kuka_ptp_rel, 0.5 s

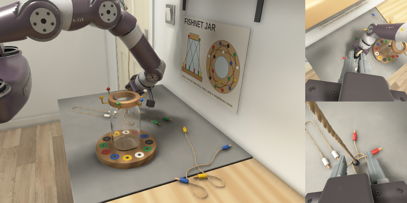R joints -15 75 -1 70 -121 -56 44, 499 97 73, -21 68 -71, 95 30 1, 44. L joints 5 11 -8 116 -137 -43 104, 486 125 417, 45 -42 -79, -69 -73 0, 12. Torso joints 775. Base. Camera 235 -812 487, 34 84 -42, 93 -37 0

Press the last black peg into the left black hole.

R: PTP_REL {A1 -0.22, A2 0.01, A3 -0.02, A4 -0.04, A5 0.03, A6 0.07, A7 0.21}
R: GRIP(3.9)
L: PTP_REL {A1 0.04, A2 -0.02, A3 0.00, A4 0.02, A5 0.03, A6 -0.02, A7 -0.05}
L: GRIP(0.0)
